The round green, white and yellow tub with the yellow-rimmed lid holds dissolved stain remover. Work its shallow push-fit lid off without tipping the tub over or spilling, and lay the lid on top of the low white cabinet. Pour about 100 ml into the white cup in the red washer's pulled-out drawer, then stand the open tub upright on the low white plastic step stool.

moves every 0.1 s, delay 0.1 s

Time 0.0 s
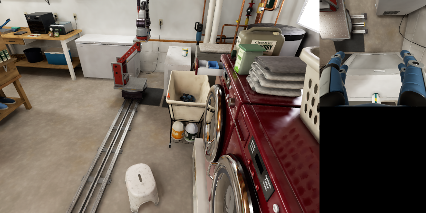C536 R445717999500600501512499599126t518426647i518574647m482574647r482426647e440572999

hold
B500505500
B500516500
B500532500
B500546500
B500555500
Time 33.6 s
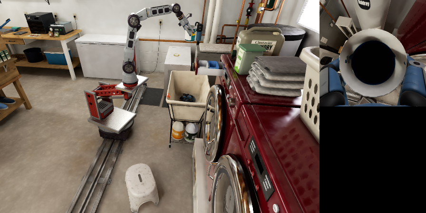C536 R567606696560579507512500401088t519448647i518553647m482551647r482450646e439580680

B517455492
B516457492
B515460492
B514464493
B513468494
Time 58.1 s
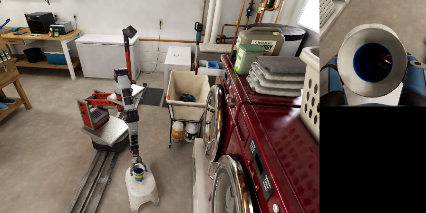C536 R451872505519580443405500469123t518430647i518570647m482570646r482430646e442728534

R495476514
R494466519
R493459523
R492455525
R491455525
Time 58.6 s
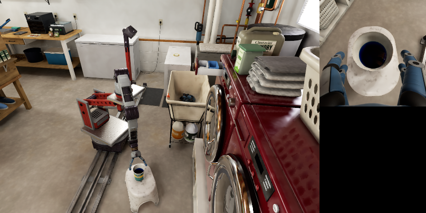C536 R448857513519580443405500469126t518426647i518574647m482574646r482426646e443716529

R492458523
R493464520
R496476514
R498487507
R499495502
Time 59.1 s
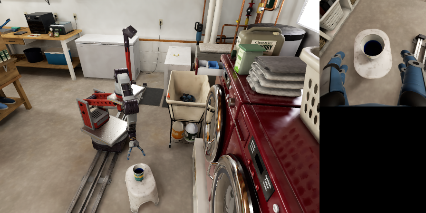C536 R444838524519580443405500469126t518426647i518574647m482574646r482426646e444701526

hold
R500500500
hold
hold
hold
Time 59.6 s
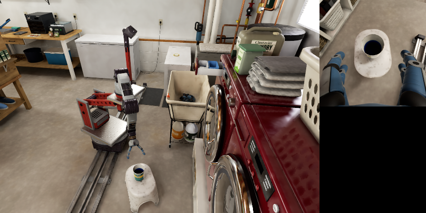C536 R444836525519580443405500469126t518426647i518574647m482574646r482426646e444700526

hold
hold
hold
hold
hold
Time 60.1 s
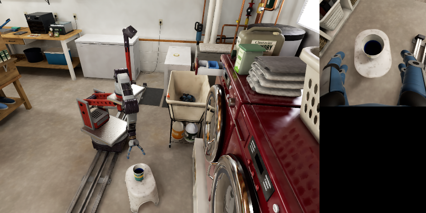C536 R444836525519580443405500469126t518426647i518574647m482574646r482426646e444700526

hold
hold
hold
hold
hold
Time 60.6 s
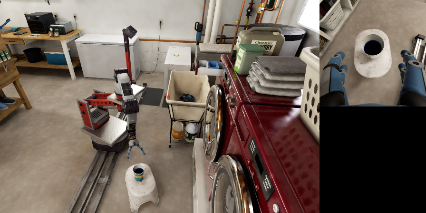C536 R444836525519580443405500469126t518426647i518574647m482574646r482426646e444700526

hold
